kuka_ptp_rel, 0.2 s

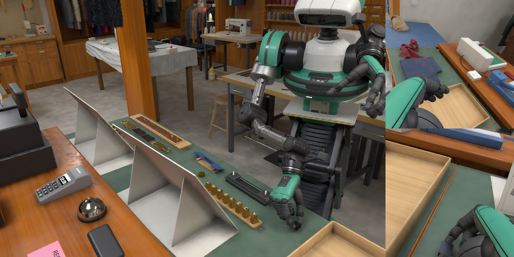R joints 46 4 -53 75 3 -66 86, 602 69 863, 18 40 -90, 92 -40 1, 6, tips 15 32 124, 15 62 125, 7 44 69, -10 40 61, -21 40 55. L joints 87 53 -58 126 -136 96 -49, 528 148 1226, 62 -47 -63, -58 -81 4, 96, tips 15 12 123, 21 -106 124, 4 -106 125, -13 -107 122, -28 -104 102. Torso joints 293. Camera 1339 214 1499, -76 -50 -42, -53 85 -5

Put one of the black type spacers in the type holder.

R: PTP_REL {A1 0.52, A2 1.06, A3 1.22, A4 4.13, A5 1.37, A6 -3.56, A7 -1.53}
R: GRIP(0.0)
R: SET_middle({middle_x 0.1, middle_y 0.1, middle_z -2.2})
R: SET_ring({ring_x 0.1, ring_y 0.5, ring_z -2.2})
L: PTP_REL {A1 0.02, A2 -0.03, A3 -0.01, A4 0.02, A5 -0.01, A6 0.05, A7 0.02}
